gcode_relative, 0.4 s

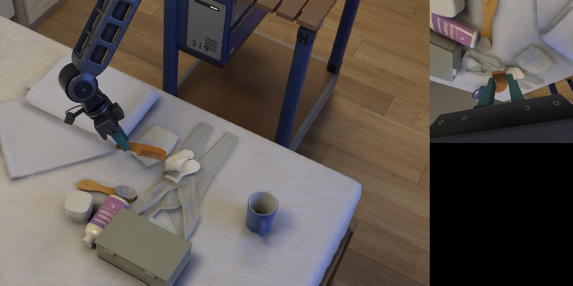R 941 12 150, -14 47 -87, -74 -64 -22, 27. Camera 1863 683 1548, -58 -26 -77, -48 87 7

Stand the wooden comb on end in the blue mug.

G91 G1 X-12.3 Y83.9 Z50.8 A-7.0 B-16.4 C20.4 S0.0
